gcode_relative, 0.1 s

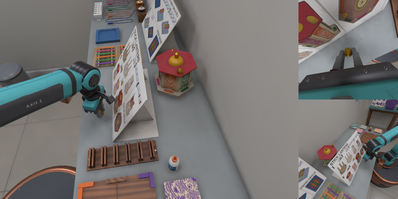R 141 485 42, 0 1 -100, 20 -98 -1, 24. Base. Camera 523 168 700, -25 56 -79, 92 39 -2

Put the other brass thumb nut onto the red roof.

G91 G1 X3.0 Y6.9 Z25.0 A2.0 B-1.0 C1.4 S0.0
